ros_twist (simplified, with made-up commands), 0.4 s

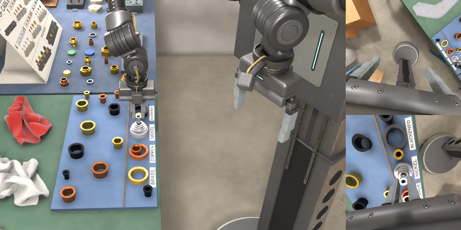R 315 -386 93, -1 0 -100, -83 56 1, 18. L 362 136 465, 0 0 -100, 0 -100 0, 110. Camera 895 547 1020, -47 -60 -65, -80 60 2

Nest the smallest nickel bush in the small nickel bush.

right_twist: {linear: {x: -0.004, y: -0.002, z: -0.006}, angular: {x: 0.00, y: 0.00, z: 0.00}}
right_gripper: {position: 0.009}
left_twist: {linear: {x: 0.000, y: 0.000, z: 0.000}, angular: {x: 0.00, y: 0.00, z: 0.00}}
left_gripper: {position: 0.110}
